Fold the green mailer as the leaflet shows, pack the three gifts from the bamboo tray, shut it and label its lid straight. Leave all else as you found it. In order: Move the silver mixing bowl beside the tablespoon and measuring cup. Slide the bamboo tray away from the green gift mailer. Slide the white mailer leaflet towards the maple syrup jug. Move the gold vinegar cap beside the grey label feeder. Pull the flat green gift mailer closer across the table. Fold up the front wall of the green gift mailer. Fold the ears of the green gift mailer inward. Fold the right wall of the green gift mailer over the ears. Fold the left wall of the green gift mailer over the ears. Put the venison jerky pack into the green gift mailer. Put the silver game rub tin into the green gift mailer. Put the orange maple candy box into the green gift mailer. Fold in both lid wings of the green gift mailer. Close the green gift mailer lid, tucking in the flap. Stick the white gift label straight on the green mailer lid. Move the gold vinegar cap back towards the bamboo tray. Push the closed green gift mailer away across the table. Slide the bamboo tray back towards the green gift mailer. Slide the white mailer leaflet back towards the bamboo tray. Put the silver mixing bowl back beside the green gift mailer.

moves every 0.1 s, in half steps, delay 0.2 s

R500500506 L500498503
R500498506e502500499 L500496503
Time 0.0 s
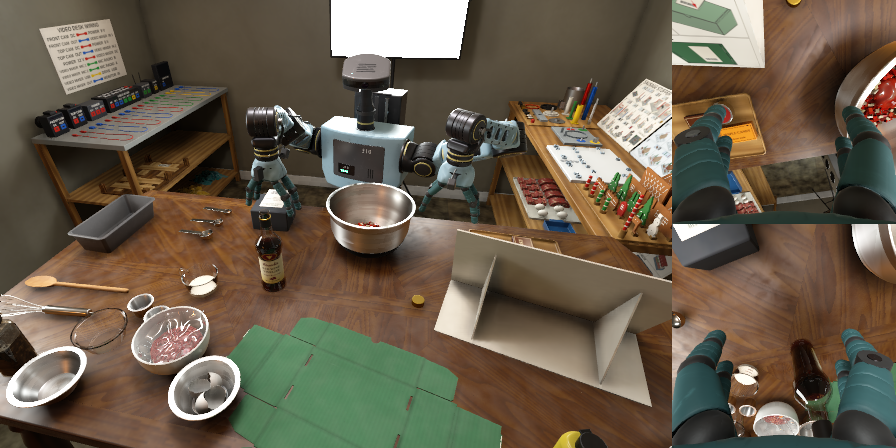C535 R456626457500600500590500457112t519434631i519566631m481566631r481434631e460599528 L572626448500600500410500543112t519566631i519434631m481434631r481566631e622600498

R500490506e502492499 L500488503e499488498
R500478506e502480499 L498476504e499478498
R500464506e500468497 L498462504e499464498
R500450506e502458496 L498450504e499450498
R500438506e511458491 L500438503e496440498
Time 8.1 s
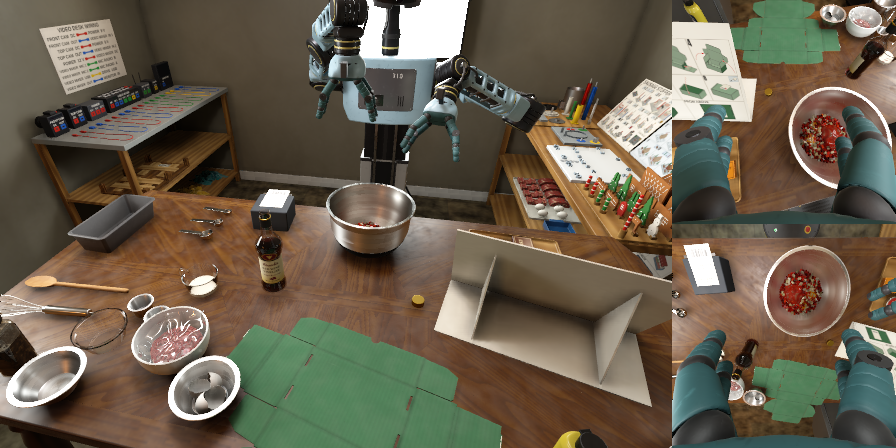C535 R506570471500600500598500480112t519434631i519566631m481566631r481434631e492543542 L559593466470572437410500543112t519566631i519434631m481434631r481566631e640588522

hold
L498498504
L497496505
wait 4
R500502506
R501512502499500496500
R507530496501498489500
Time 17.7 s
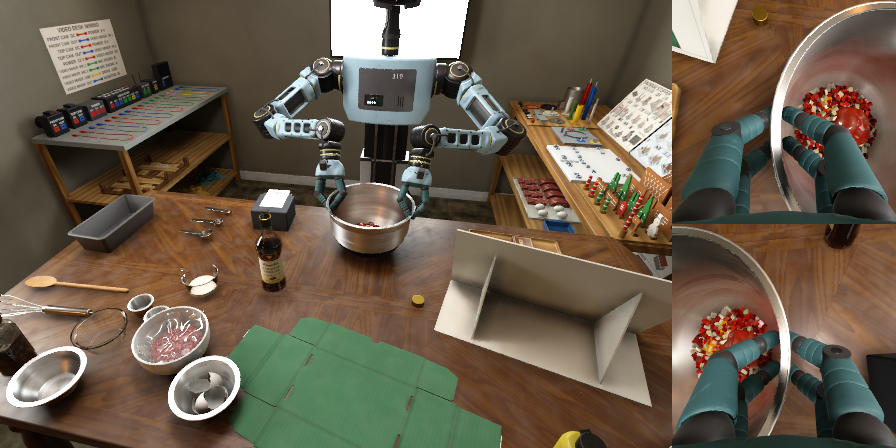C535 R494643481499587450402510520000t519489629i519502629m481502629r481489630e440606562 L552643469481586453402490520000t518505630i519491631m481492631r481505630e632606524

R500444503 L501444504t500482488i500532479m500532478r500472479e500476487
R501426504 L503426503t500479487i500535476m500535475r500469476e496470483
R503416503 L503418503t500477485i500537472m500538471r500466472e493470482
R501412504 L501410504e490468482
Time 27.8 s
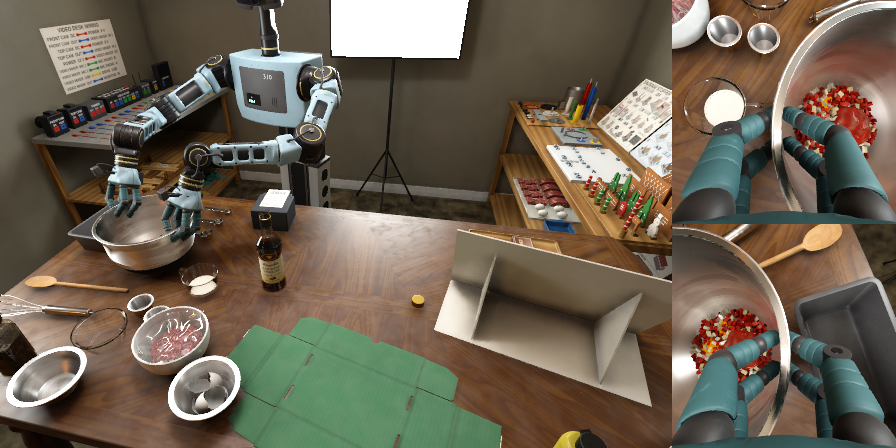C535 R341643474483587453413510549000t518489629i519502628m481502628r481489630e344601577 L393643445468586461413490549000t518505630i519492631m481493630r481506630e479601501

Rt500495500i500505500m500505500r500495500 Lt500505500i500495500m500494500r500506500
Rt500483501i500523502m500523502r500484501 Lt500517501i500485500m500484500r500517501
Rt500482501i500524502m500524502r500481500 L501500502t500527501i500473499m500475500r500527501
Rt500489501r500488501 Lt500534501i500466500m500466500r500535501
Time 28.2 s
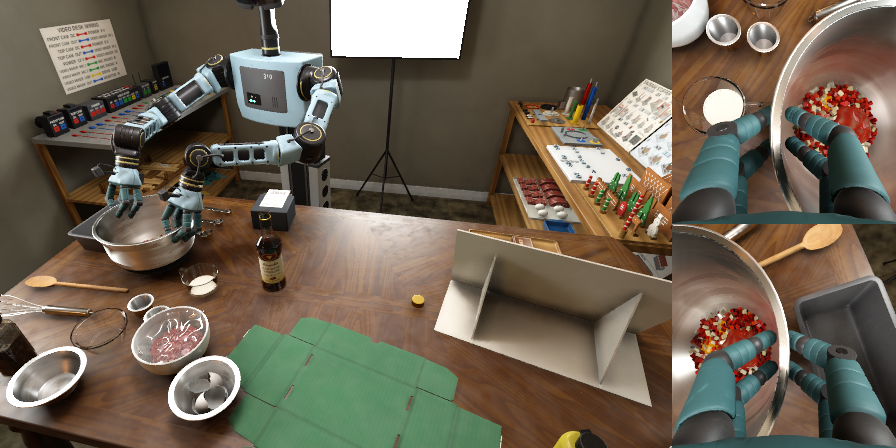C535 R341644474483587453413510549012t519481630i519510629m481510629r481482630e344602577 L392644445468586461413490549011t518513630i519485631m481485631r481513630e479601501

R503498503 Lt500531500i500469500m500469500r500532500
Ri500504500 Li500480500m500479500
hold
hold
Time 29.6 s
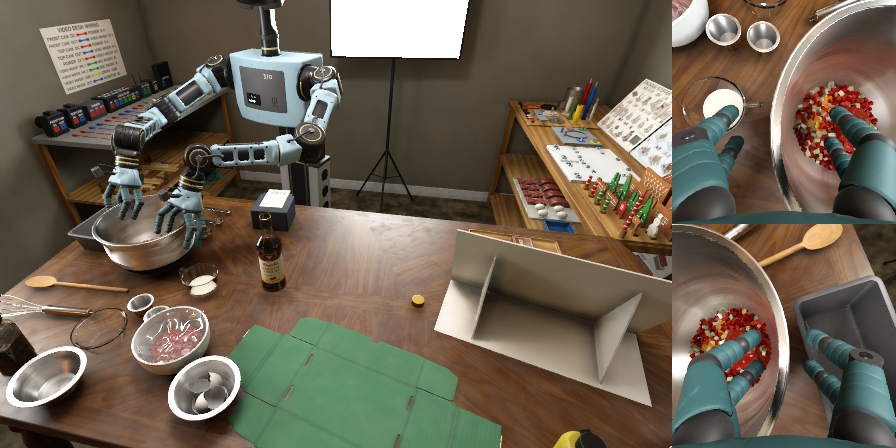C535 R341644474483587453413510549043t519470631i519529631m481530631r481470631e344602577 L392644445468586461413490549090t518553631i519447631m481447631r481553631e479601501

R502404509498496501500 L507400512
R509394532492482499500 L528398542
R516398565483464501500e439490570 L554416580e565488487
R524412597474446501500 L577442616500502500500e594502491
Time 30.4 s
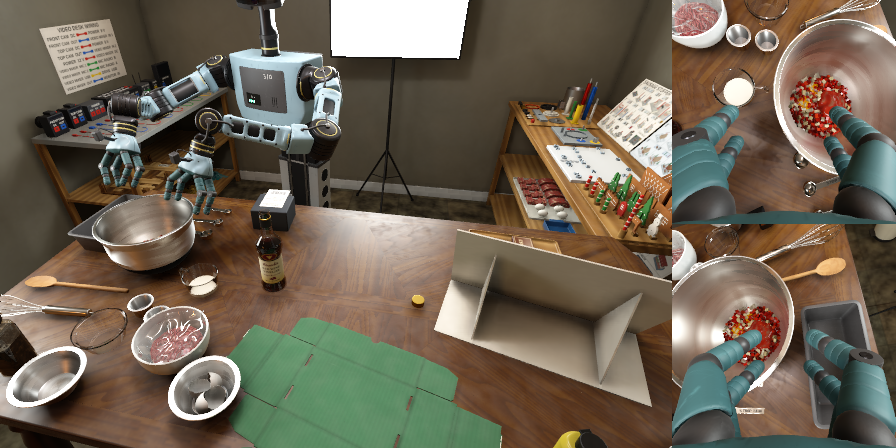C535 R344621485495580441405514527043t519470631i519529631m481530631r481470631e332599590 L401624459466585460414489550090t518553631i519447631m481447631r481553631e492598499

R535452635464420501500 L537504631500582484500e556494508
R535452632464418501500 L524506618500588484500
R535450632464420501500 L516506609500590484500
R535450632464420501500 L514506606500592484500
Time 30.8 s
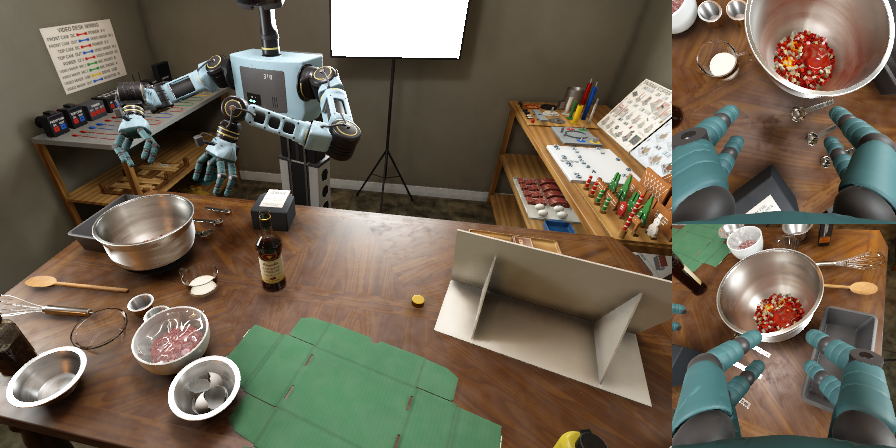C535 R350613505521568430402513484043t519470631i519529631m481530631r481470631e324599615 L411623481461587470431495573090t518553631i519447631m481447631r481553631e505599500

R534450628464422501500 L511506606500592484500
R527460595472440500500e507448580 L511506606500592484500
R518474555 L509506604500592484500
L509506604501592486500
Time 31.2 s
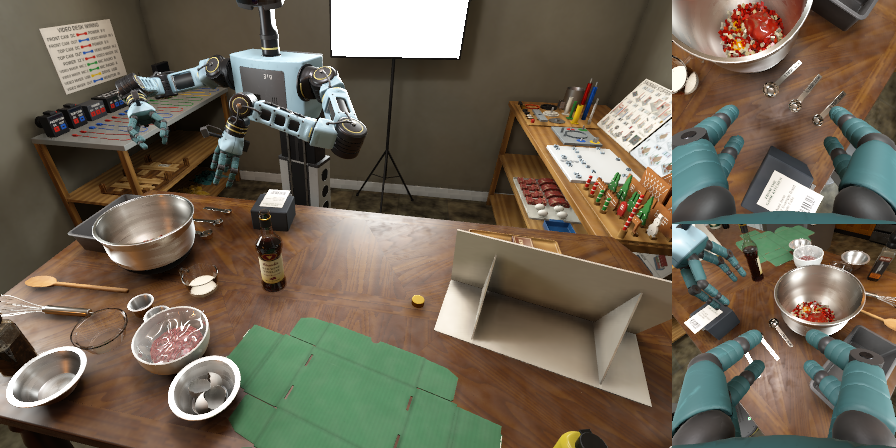C535 R355606525548556433417505444043t519470631i519530631m481530631r481470631e324592637 L412624498458590488472500596090t518553631i519447631m481447631r481553631e508598501

R505496509 L508506600501590486500
R503498503499496498500 L506504576499568490500
L506502547500542494500
R503498503
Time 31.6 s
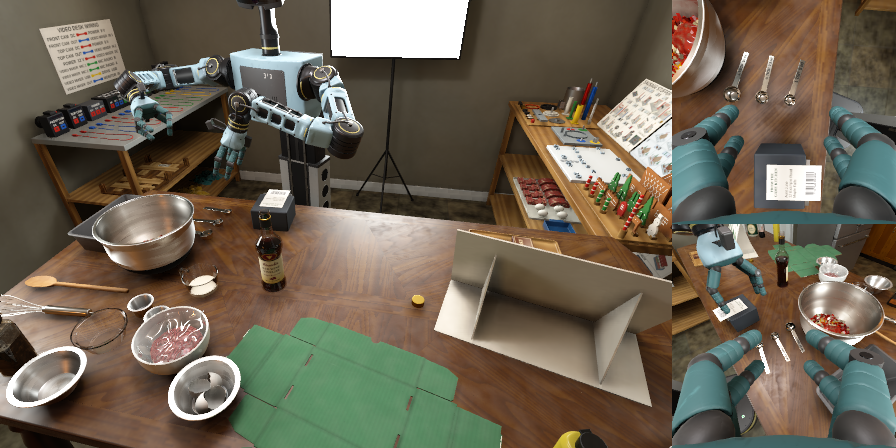C535 R357603532559551437427500432043t519470631i519529631m481530631r481470631e324587642 L414625514464593506519501598090t518553631i519447631m481447631r481553631e505598500

L503500510
hold
hold
hold
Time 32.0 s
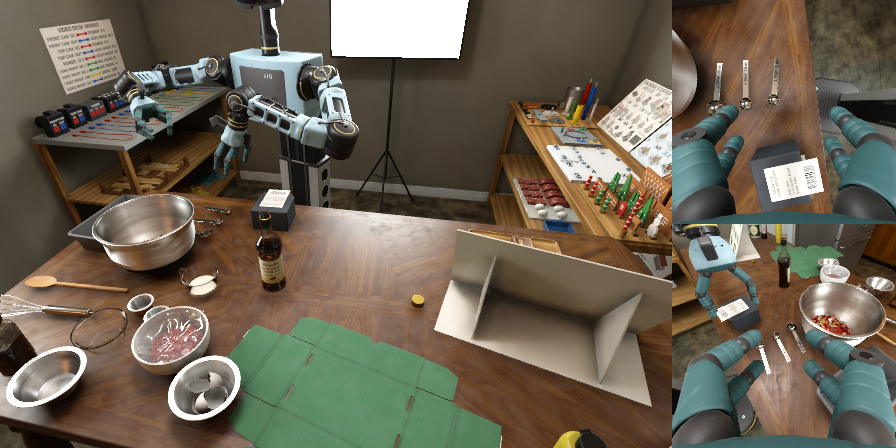C535 R357603532560550438428500431043t519470631i519529631m481530631r481470631e324587642 L414625520468594512536500593090t518553631i519447631m481447631r481553631e503598500

hold
B500502501
B499508503
B498518507
B497530510
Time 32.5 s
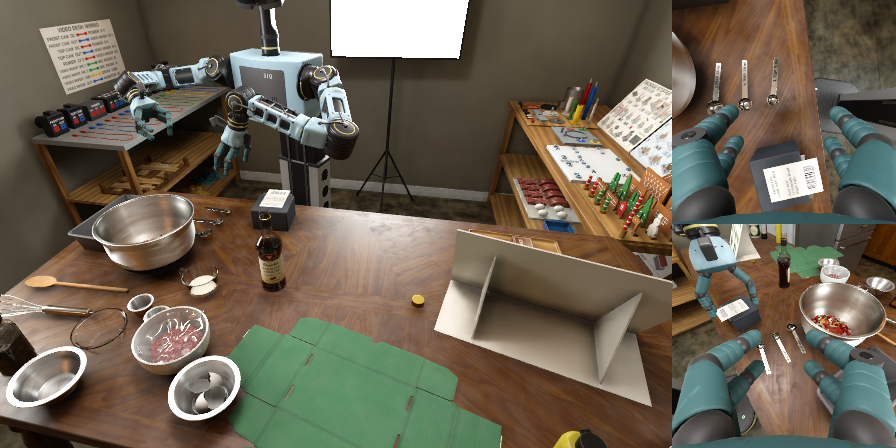C535 R358603532560550438428501431043t519470631i519529631m481530631r481470631e325587642 L414625520468594512536500593090t518553631i519447631m481447631r481553631e503599500

B496540514
B495548517
B494555521
B493561522
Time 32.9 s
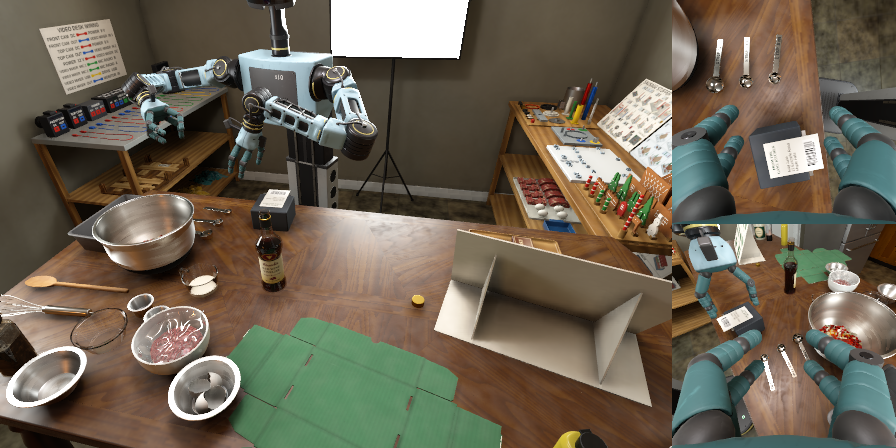C535 R376603522562550440430500428043t519470631i519529631m481530631r481470631e338588630 L433625512468594511533500595090t518553631i519447631m481447631r481553631e523598496

B492565524
B492568525
B492569525
B492568525
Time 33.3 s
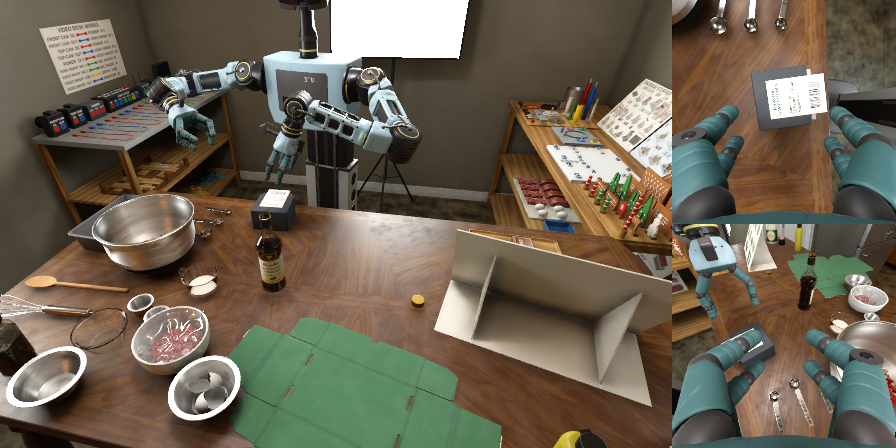C535 R407603507566550444436501424043t519470631i519529631m481530631r481470631e362587613 L464625501467594509526500597090t518553631i519447631m481447631r481553631e555599491

B492565524
B493560522
B494554520
B495547517
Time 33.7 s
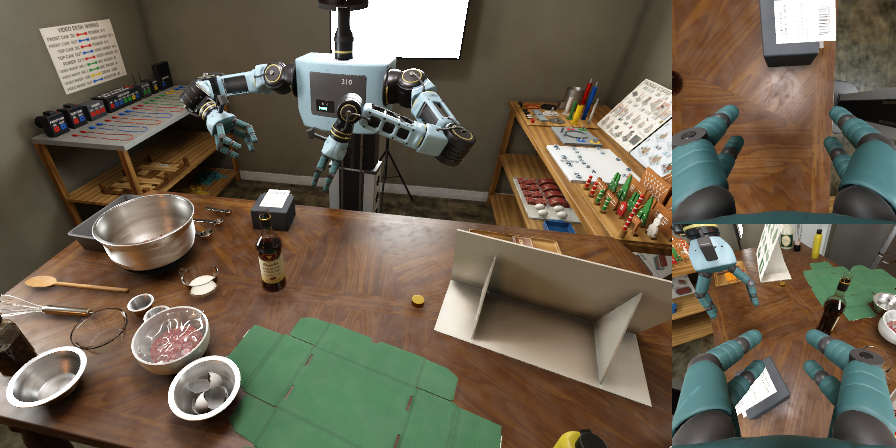C535 R436603495569551449440500420043t519470631i519529631m481530631r481470631e381587600 L494625493466594507520500598090t518553631i519447631m481447631r481553631e580599489

B496538514
B497529510
B498518507
B499509503
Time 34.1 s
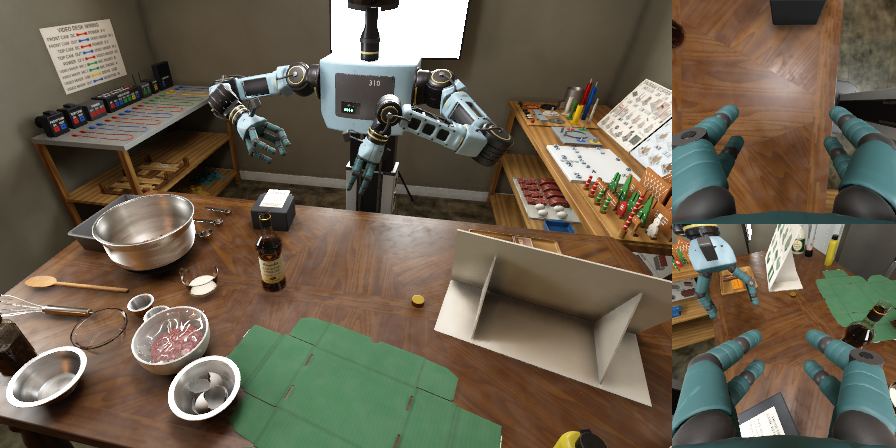C535 R459602488572551452444500417043t519470631i519529631m481530631r481470631e401587589 L517625488466594505515500599090t518553631i519447631m481447631r481553631e605599488

B501507502
B503515502
B505527504
B506539507
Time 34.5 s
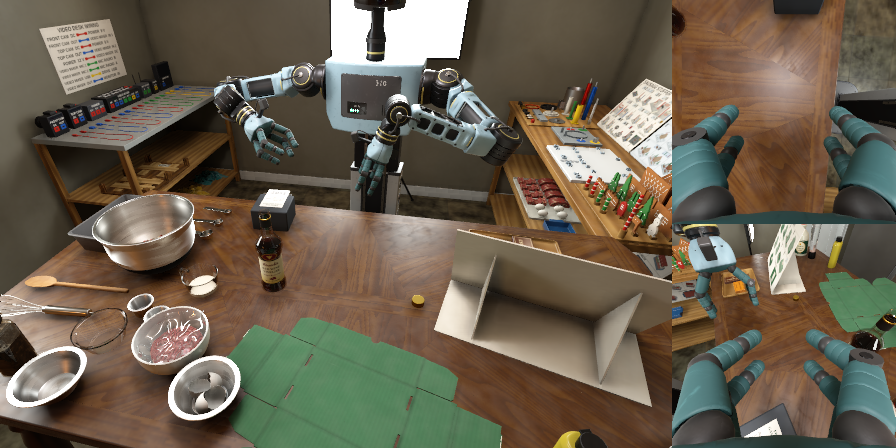C535 R463603486572550453445500416043t519470631i519529631m481530631r481470631e406587586 L521625487466594505514500599090t518553631i519447631m481447631r481553631e612599487

B508549509
B510557510
B511562510
B511565511
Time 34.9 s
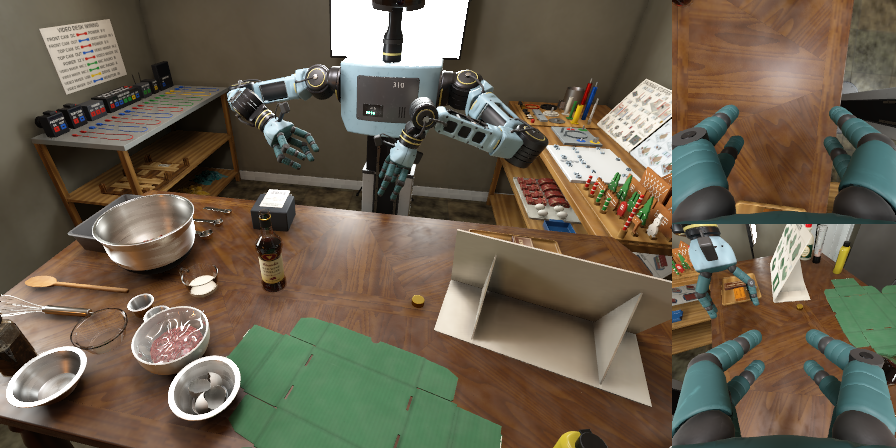C535 R482602477573550454447500415043t519470631i519529631m481530631r481470631e419588576 L539625479466594504512500599090t518553631i519447631m481447631r481553631e628598483

B511566511
R501498504 B511565511
B510562511
B509556510
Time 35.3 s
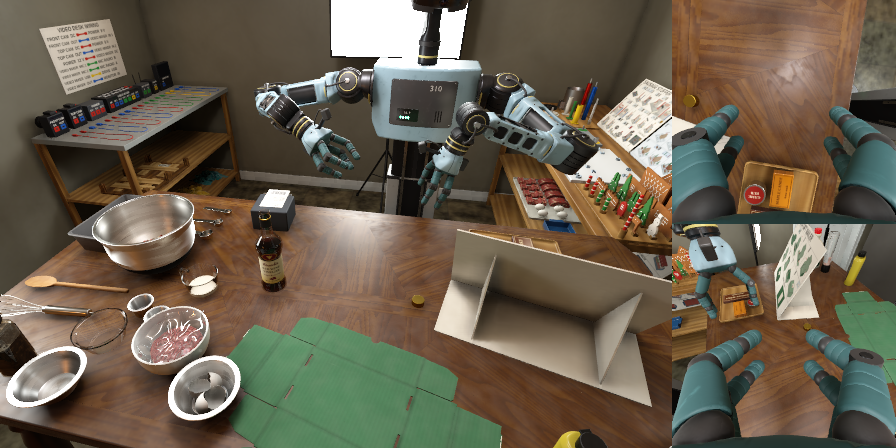C535 R509603463575550457449501414043t519470631i519529631m481530631r481470631e444587562 L567625467466594503509500600090t518553631i519447631m481447631r481553631e654599473

B508548508
B507538506
B505528505
B503516503
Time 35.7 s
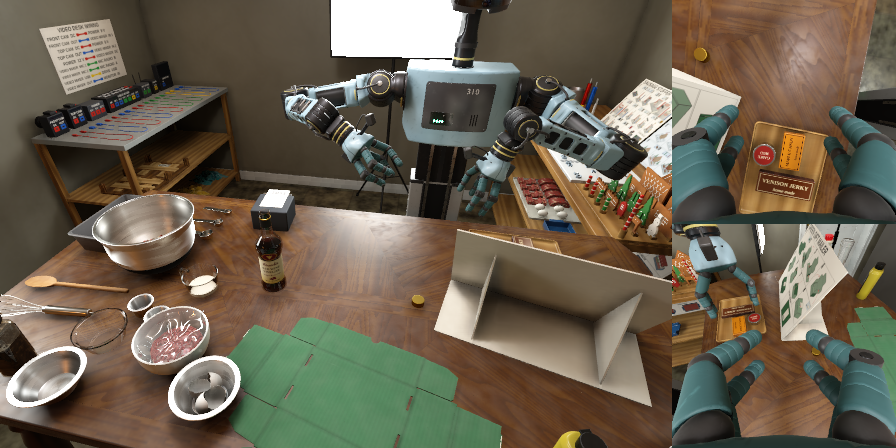C535 R534602453576551459452500412043t519470631i519529631m481530631r481470631e466587549 L592625458465594502507500600090t518553631i519447631m481447631r481553631e679599466

hold
hold
hold
hold
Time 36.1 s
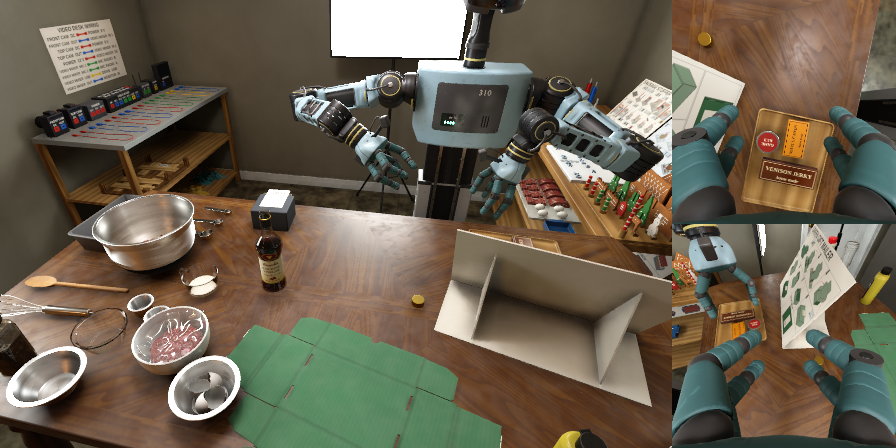C535 R540602450576551459452500412043t519470631i519529631m481530631r481470631e474587545 L597625456466594502506500600090t518553631i519447631m481447631r481553631e687599464

hold
hold
hold
hold
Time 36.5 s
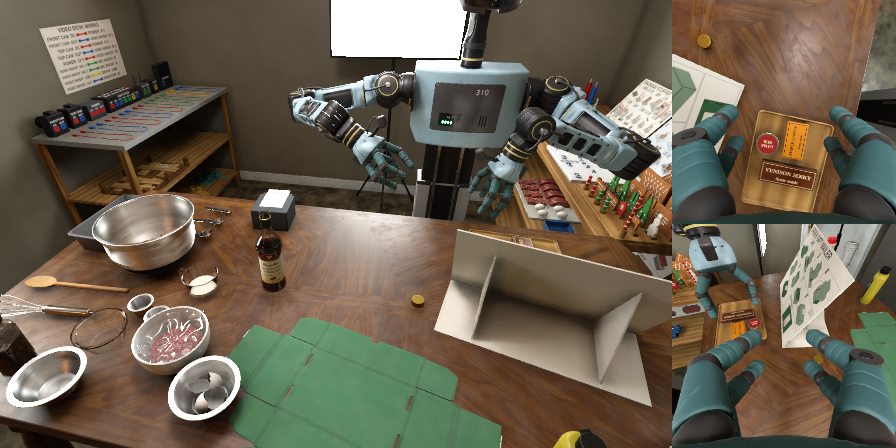C535 R539603450576550459452500412043t519470631i519529631m481530631r481470631e473587545 L596625456466594502506500600090t518553631i519447631m481447631r481553631e687599464

hold
R508528475510502487500t500505500i500496501m500496501r500505500 L480532520498508488500
R519558448519502473500 L460566536496516480500
R527584423529502460500t500501500i500499500m500499500r500502500 L443596550495524470500
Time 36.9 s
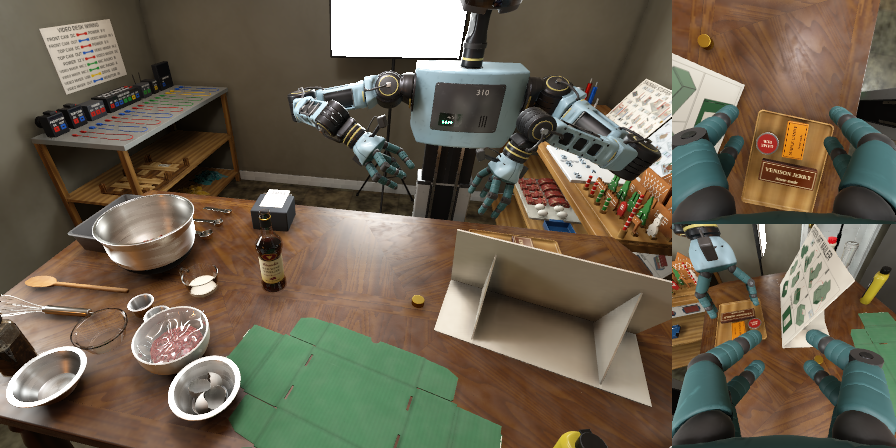C535 R539603450576550459452501412043t519470631i519529631m481530631r481470631e473587545 L596625456466594502506500600090t518553631i519447631m481447631r481553631e687599464

R529596413534504456500t500506499i500491498m500490498r500510498 L436608554493526467500
R532600410534504456500t500501500i500498500m500498500r500501500 L444612552494524468500
R537600414534504456500i500499500 L459612545495520475500
R543596417531504459500 L479610531496514485500
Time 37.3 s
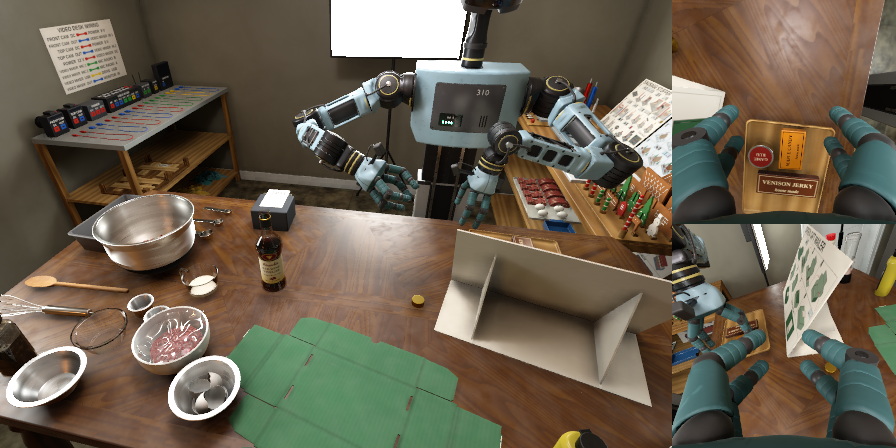C535 R542614439585540465454522414032t519476631i519524630m481524630r481477631e478601534 L588640463481598503517500598090t518553631i519447631m481447631r481553631e675602461

R549592422529504463500t500499500 L497608518
R560580431522504474500m500501500 L511602507
R569568442 L521592500
R574552454 L536566496e536512514
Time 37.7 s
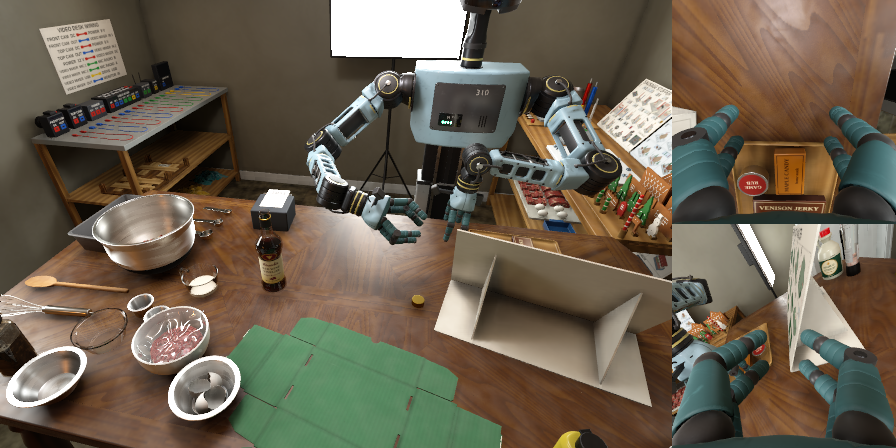C535 R548628426592526469461546420033t519475631i519524631m481524631r481475631e489614521 L584657467490599503525500597090t518553631i519447631m481447631r481553631e666608462

R576538462503502497500 L552538493
R571522466 L569516489
R566514470 L582504486
R561504473 L591500484
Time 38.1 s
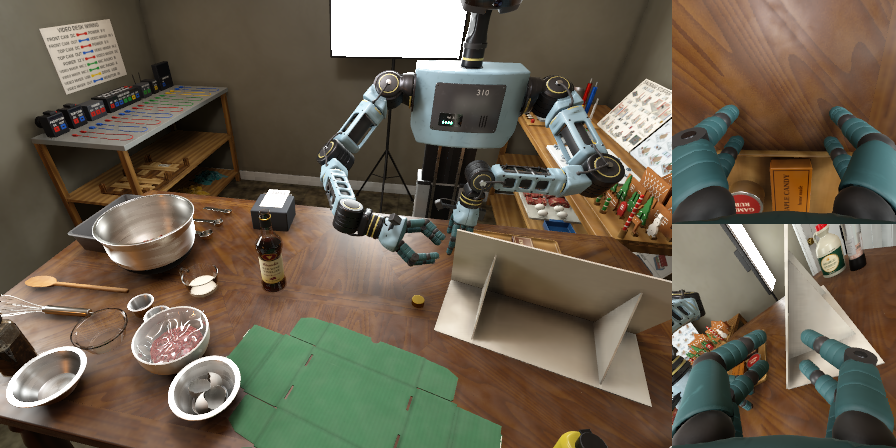C535 R558636418593522470463551423033t519475631i519524631m481525631r481475631e499619512 L590667466490599502525500597090t518553631i519447631m481447631r481553631e670611464

R556502476e527496470 L595500483
R541500484 L595498483
L594498481
L591498484
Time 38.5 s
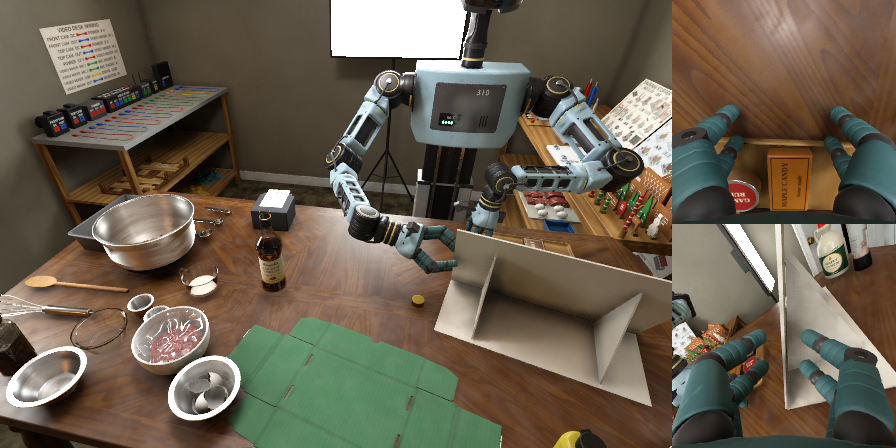C535 R568638414593522470462552423033t519475631i519524631m481525631r481475631e505620507 L603667463489599502525501597090t518553631i519447631m481447631r481553631e683609467

L586500485
L575500487
L560496491
L528474500501500502500
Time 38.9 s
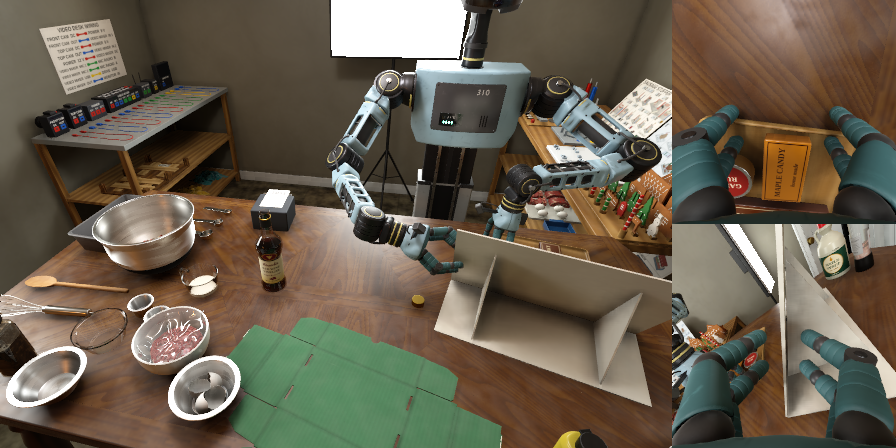C535 R570638413593522469462551423033t519475631i519524631m481525631r481475631e505619506 L617667461489599502525501597090t518553631i519447631m481447631r481553631e696604473

L499444511502500506500
L485410523503500510500
L483384530504500515500e519458497
R500498503 L490368535506500516500
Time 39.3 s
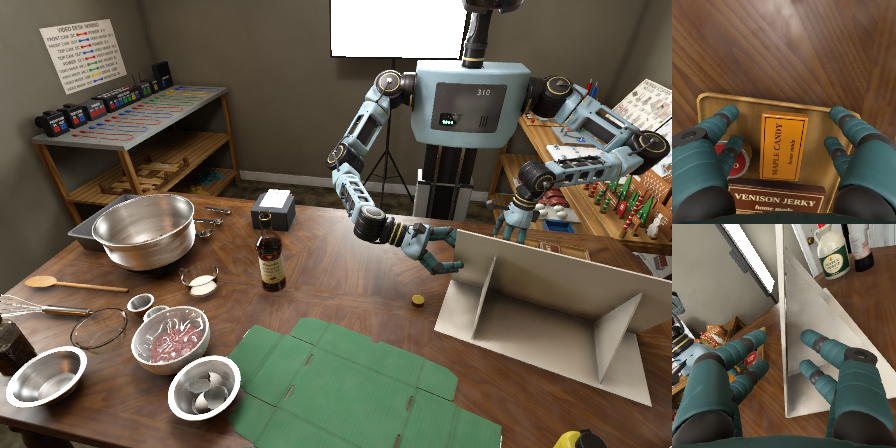C535 R570638413592523469462551423033t519475631i519524631m481525631r481475631e505619506 L621662460487599503525501597090t518553631i519447631m481447631r481553631e702601476

L491366536507500518500
L496400529506500513500
L498440520
hold
